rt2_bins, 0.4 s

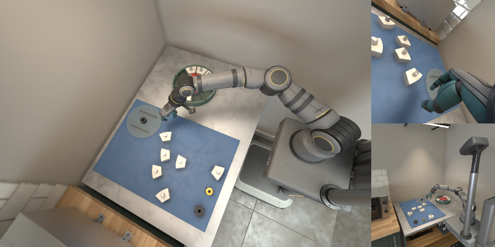R 650 119 99, 0 0 -100, 70 71 0, 17, tips 13 19 105, 13 60 105, 5 37 61. Base. Camera 374 345 855, 24 -28 -93, -90 -43 -10

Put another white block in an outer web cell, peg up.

0 128 170 121 128 128 130 202 128 128 128 128 128 128 128 128 129 128 128 128
